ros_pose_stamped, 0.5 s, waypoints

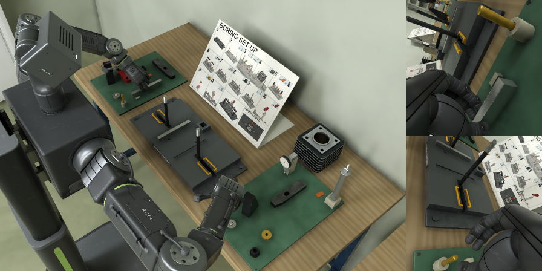R 356 -304 98, 0 0 -100, 64 76 0, 22, tips 13 22 105, 20 57 105, 5 57 106, -8 34 55, -18 33 50. L 467 321 20, 42 -5 -90, 2 100 -5, 8, tips 13 -27 105, 19 -48 105, 5 -48 105, -8 -34 55, -18 -33 50. Base. Camera -94 -800 1162, 40 52 -76, 79 -61 0
right_pose: {position: {x: 0.3557, y: -0.3035, z: 0.0984}, orientation: {x: -0.343, y: -0.939, z: -0.002, w: 0.002}}
right_gripper: {position: 0.0223}
right_thumb: {thumb_x: 0.0127, thumb_y: 0.0218, thumb_z: 0.1045}
right_index: {index_x: 0.0198, index_y: 0.0566, index_z: 0.1052}
right_middle: {middle_x: 0.0055, middle_y: 0.0568, middle_z: 0.1055}
right_ring: {ring_x: -0.0082, ring_y: 0.0337, ring_z: 0.0553}
right_little: {little_x: -0.0179, little_y: 0.0330, little_z: 0.0503}
left_pose: {position: {x: 0.4672, y: 0.3215, z: 0.0197}, orientation: {x: 0.003, y: 0.976, z: -0.024, w: 0.217}}
left_gripper: {position: 0.0084}
left_thumb: {thumb_x: 0.0126, thumb_y: -0.0272, thumb_z: 0.1046}
left_index: {index_x: 0.0195, index_y: -0.0481, index_z: 0.1048}
left_middle: {middle_x: 0.0053, middle_y: -0.0483, middle_z: 0.1051}
left_ring: {ring_x: -0.0083, ring_y: -0.0337, ring_z: 0.0550}
left_little: {little_x: -0.0179, little_y: -0.0325, little_z: 0.0499}
base: {forward: 0.0000, left: 0.0000, turn_left: 0.000}

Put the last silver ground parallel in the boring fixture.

right_pose: {position: {x: 0.3555, y: -0.3036, z: 0.0920}, orientation: {x: -0.343, y: -0.939, z: -0.001, w: 0.002}}
right_gripper: {position: 0.0221}
right_thumb: {thumb_x: 0.0126, thumb_y: 0.0217, thumb_z: 0.1040}
right_index: {index_x: 0.0199, index_y: 0.0568, index_z: 0.1053}
right_middle: {middle_x: 0.0058, middle_y: 0.0562, middle_z: 0.1049}
right_ring: {ring_x: -0.0077, ring_y: 0.0337, ring_z: 0.0554}
right_little: {little_x: -0.0177, little_y: 0.0330, little_z: 0.0505}
left_pose: {position: {x: 0.4667, y: 0.3219, z: 0.0440}, orientation: {x: 0.003, y: 0.976, z: -0.024, w: 0.217}}
left_gripper: {position: 0.0000}
left_thumb: {thumb_x: 0.0155, thumb_y: -0.0543, thumb_z: 0.0927}
left_index: {index_x: 0.0174, index_y: -0.0351, index_z: 0.1000}
left_middle: {middle_x: 0.0045, middle_y: -0.0365, middle_z: 0.0988}
left_ring: {ring_x: -0.0083, ring_y: -0.0337, ring_z: 0.0511}
left_little: {little_x: -0.0168, little_y: -0.0325, little_z: 0.0467}
